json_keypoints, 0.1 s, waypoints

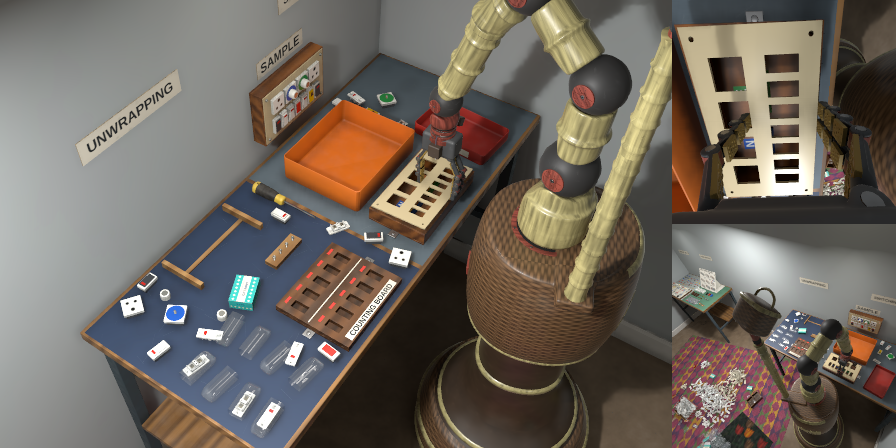R 314 -190 61, -4 4 -100, -94 34 5, 93. Base. Camera 248 1228 1474, 16 -64 -75, -97 -24 0
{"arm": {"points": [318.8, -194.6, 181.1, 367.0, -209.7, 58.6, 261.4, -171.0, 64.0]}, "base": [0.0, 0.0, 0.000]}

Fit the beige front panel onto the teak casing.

{"arm": {"points": [320.0, -193.2, 177.6, 364.1, -208.9, 55.6, 267.3, -173.2, 59.7]}, "base": [0.0, -0.2, 0.000]}
